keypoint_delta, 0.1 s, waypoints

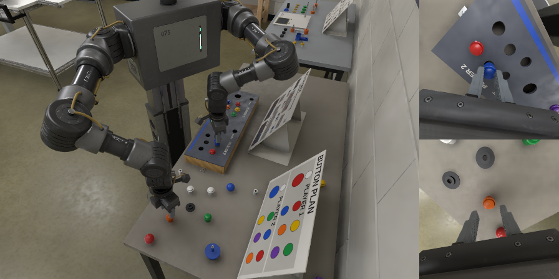R -159 833 480, 0 100 0, 69 0 -72, 40. L 26 803 817, 1 100 0, -24 0 97, 20. Base. Camera 907, -1 70 71, 100 1 0

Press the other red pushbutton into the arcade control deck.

R500499500500501501501501501 L500516499505499481495499520 B500500500
